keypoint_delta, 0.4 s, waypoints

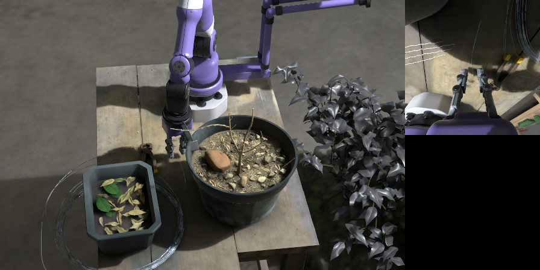R -53 1172 1153, -3 100 7, -89 0 -45, 20. Camera 1200, 1 70 72, 100 -1 0

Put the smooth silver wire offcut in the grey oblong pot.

R500504500494501496506501503
